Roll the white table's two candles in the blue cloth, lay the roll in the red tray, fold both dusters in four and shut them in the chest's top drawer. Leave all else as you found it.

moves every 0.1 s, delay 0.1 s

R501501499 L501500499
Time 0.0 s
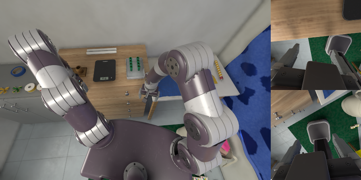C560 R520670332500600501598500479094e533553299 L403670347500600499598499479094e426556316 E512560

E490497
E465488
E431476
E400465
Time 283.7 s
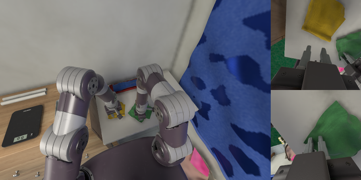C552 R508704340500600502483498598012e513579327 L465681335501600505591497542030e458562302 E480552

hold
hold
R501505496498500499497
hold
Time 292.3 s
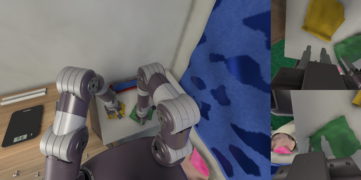C552 R509700333498600503446496584031e513574321 L465681335501600505591497542030e458562302 E480552

hold
R500501499500500500500
hold
hold
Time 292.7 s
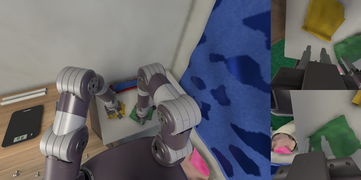C552 R509700333498600503446496584031e514574321 L465681335501600505591497542030e458562302 E480552

R499506499
R499511499
R500511499
R500509499
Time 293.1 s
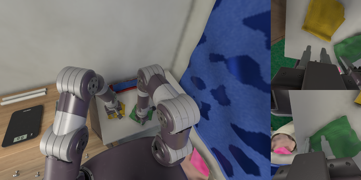C552 R509703333498600503446497584031e513577322 L465681335501600505591497542030e458562302 E480552

R500508499
R500507499500500500496
hold
R499504500500500500490
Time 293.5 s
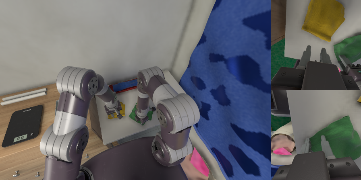C552 R509705334498600504446496584027e513579322 L465681335501600505591497542030e458562302 E480552

R499504500
R499504500500500500497
R499505501
R499505500499500500497
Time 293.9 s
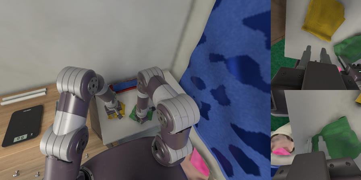C552 R508705334498600504446496584018e513580322 L465681335501600505591497542030e458562302 E480552

R498504501
hold
R499505500
hold
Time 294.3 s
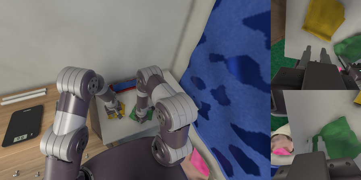C552 R508705335498600503446496584014e512579324 L465681335501600505591497542030e458562302 E480552

hold
hold
hold
R500505499
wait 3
R500500499
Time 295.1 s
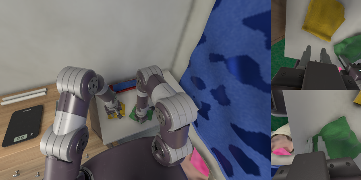C552 R508705335498600503446496584015e512579324 L465681335501600505591497542030e458562302 E480552

R500497499500500500510
R500497499
R499498500499500499510
R498499501
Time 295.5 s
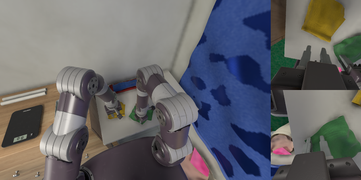C552 R508703335498600503446496584033e512578323 L465681335501600505591497542030e458562302 E480552

R498500501499500499500
R499500500
hold
R500504499
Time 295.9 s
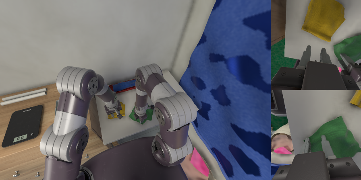C552 R507703336499600502446498584033e512578324 L465681335501600505591497542030e458562302 E480552

R500507499
R500508499
R500508499
hold
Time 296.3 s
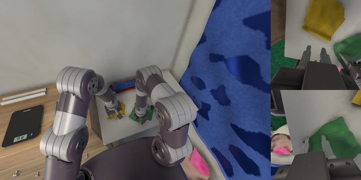C552 R507705336499600502446498584033e512580324 L465681335501600505591497542030e458562302 E480552

hold
hold
R500507498498500500495
hold
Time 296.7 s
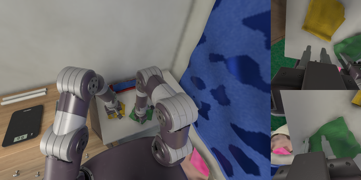C552 R507705336499600503446497584033e512580323 L465681335501600505591497542030e458562303 E480552

hold
hold
R501507497499500500497
hold
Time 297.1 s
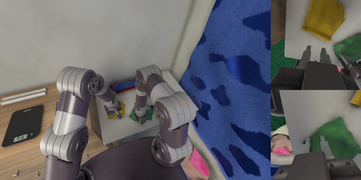C552 R507705337499600503446497584025e512579325 L465681335501600505591497542030e458562302 E480552

R502507496498500499495
hold
hold
hold
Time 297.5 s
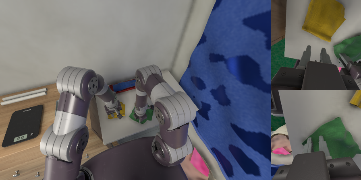C552 R507705337499600503446497584020e512579325 L465681335501600505591497542030e458562302 E480552

R502507495500500500500
R502507495500500501507
hold
R502507496499500500500
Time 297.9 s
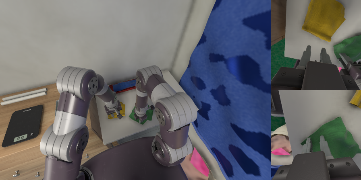C552 R507705337498600504446496584027e512579324 L465681335501600505591497542030e458562302 E480552

R501507497
hold
hold
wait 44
R501507497499500500507
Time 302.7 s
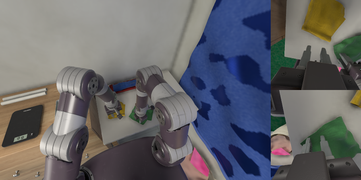C552 R507705337498600504446495584027e512579324 L465681335501600505591497542030e458562302 E480552

hold
hold
hold
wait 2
R501501498
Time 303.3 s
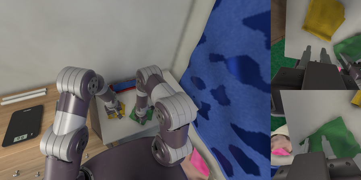C552 R507705336498600504446495584034e512579324 L465681335501600505591497542030e458562302 E480552

R501496497
R503497493499500499500
R505499490499500499500
R504503492
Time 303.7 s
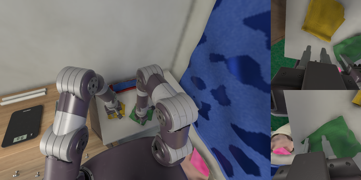C552 R508703334499600503446497584034e513578322 L465681335501600505591497542030e458562302 E480552

R502506496
R500508499
R500508499
hold
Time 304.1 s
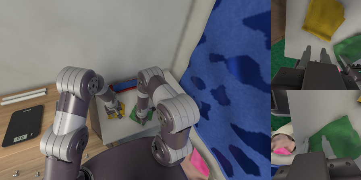C552 R509705333499600503446497584034e513580322 L465681335501600505591497542030e458562302 E480552

hold
hold
R500507499499500500495
hold
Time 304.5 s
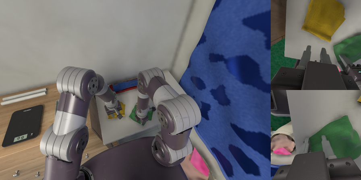C552 R509705334498600504446496584030e514580322 L465681335501600505591497542030e458562303 E480552

hold
R501507497
R501507497499500500496
hold
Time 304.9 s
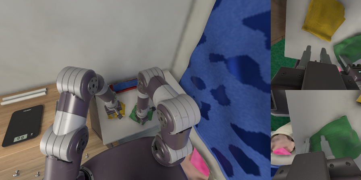C552 R509705334498600504446496584026e514580322 L465681335501600505591497542030e458562302 E480552

R501507496498500499497
hold
hold
R502507496499500500500
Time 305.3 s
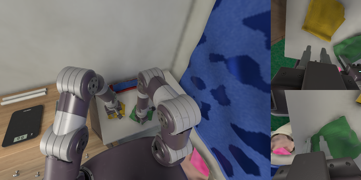C552 R508705334499600504446496584023e514580321 L465681335501600505591497542030e458562302 E480552

hold
hold
hold
R502507496498500499495
hold
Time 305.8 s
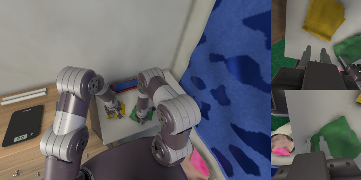C552 R509705334498600504446496584023e514580321 L465681335501600505591497542030e458562302 E480552

hold
hold
R502507495499500500495
hold
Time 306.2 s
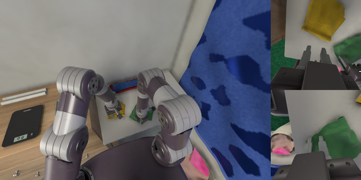C552 R509705334499600504446496584019e514580321 L465681335501600505591497542030e458562302 E480552

hold
hold
R502507495498500499497
hold
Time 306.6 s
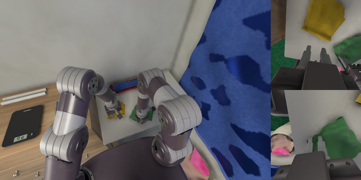C552 R509705334498600504446495584012e514580320 L465681335501600505591497542030e458562302 E480552

hold
hold
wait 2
R502499495
R501492496498501500511
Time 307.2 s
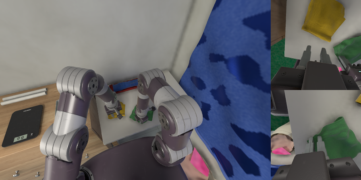C552 R509705334499600504446496584012e514579320 L465681335501600505591497542030e458562302 E480552

R499487502498505500500
R497486505498510499511
R496487507499512499500e496486507 Le500500500
R496487508499512499511
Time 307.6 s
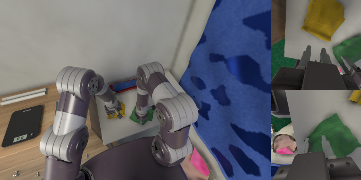C552 R508700335499600502452498588034e512574323 L465681335501600505591497542030e458562302 E480552

R497488508499511499500
R497489508499510500500
R498492505499507500500
hold
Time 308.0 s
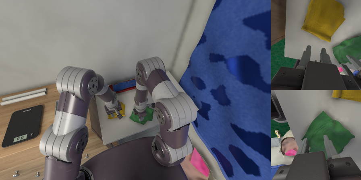C552 R507694339500600500467500595045e512569324 L465681335501600505591497542030e458562302 E480552

hold
hold
hold
R503505493501504500500
R507510487501508500497
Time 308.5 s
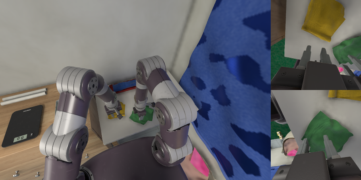C552 R507693339500600500470500595045e513569324 L465681335501600505591497542030e458562302 E480552

R509511484501509500500
R510511484501509500500e507508489 Le500500500
R510511484501510500500e510510481 Le499499500
R509511485501509500500e510510481 Le499499500
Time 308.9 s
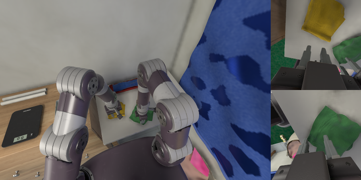C552 R511698332500600501484499599045e515573320 L465681335501600505591497542030e458562302 E480552

R506510490e505509489
R502510496e502508495 Le499500499
R500509499e499507499
R500509499e499507500 Le500499500
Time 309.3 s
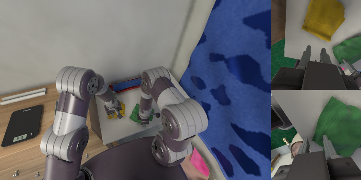C552 R513702329500600502490498599042e517577317 L465681335501600505591497542030e458561302 E480552

R500510499e500508499 Le500499501
R500509499e499507500
Re499503500
R500505499
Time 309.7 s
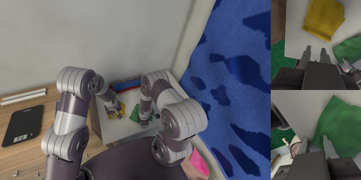C552 R513705330500600502490498599042e517579317 L465681335501600505591497542030e458562302 E480552

hold
hold
R500505500499501500495
R499505501499501500490
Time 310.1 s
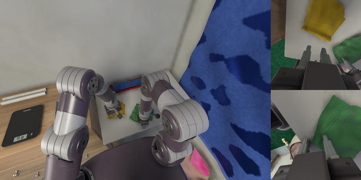C552 R513704330500600502490498599042e517579317 L465681335501600505591497542030e458562302 E480552

R499505502
R500505500499499499494
R500505501
R500505500499500500496
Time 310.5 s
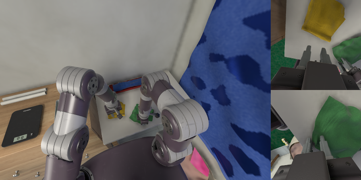C552 R513704331500600503490497599025e517580317 L465681335501600505591497542030e458562302 E480552

R500505502
R500505501
hold
hold
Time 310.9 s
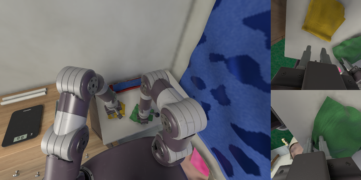C552 R513704332500600502490498599021e517579318 L465681335501600505591497542030e458562302 E480552

hold
R500505501499500500496e499501507
R500505502499500500490e498501508
R500505501e498501507
R500505500500500500497e498501507 Le500499499
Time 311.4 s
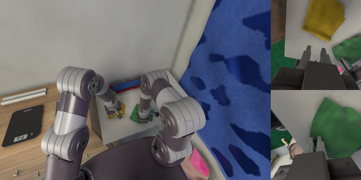C552 R513705333500600502490498599011e517580319 L465682335501600505591497542030e458562303 E480552

R500505501e499502506
R500505501499500500495
R500505502
R500505502
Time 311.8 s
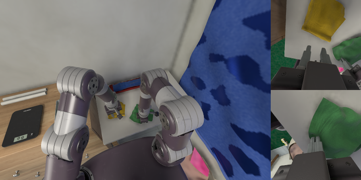C552 R512705334500600502490498599002e516580322 L465681335501600505591497542030e458562303 E480552

hold
hold
hold
R500497501
